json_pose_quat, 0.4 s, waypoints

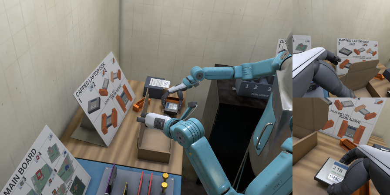R 545 -225 42, -5 47 -88, 100 9 0, 64, tips 15 7 125, 21 85 125, 4 86 125. L 532 192 292, 10 -77 -63, -99 -12 -1, 96, tips 15 12 123, 21 -106 124, 4 -106 125. Base. Camera 390 929 939, 20 -78 -59, -95 -30 7
{"right": {"position": [0.545, -0.225, 0.042], "rotation": [0.180, -0.654, -0.717, -0.163], "gripper": 0.064, "thumb": [0.015, 0.007, 0.125], "index": [0.021, 0.085, 0.125], "middle": [0.004, 0.086, 0.125]}, "left": {"position": [0.532, 0.192, 0.292], "rotation": [0.281, 0.676, -0.599, 0.324], "gripper": 0.096, "thumb": [0.015, 0.012, 0.123], "index": [0.021, -0.106, 0.124], "middle": [0.004, -0.106, 0.125]}, "base": [0.000, 0.000, 0.000]}

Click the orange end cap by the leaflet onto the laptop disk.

{"right": {"position": [0.602, -0.222, 0.119], "rotation": [0.082, -0.554, -0.826, -0.056], "gripper": 0.050, "thumb": [0.018, 0.045, 0.117], "index": [0.020, 0.058, 0.121], "middle": [0.004, 0.071, 0.123]}}
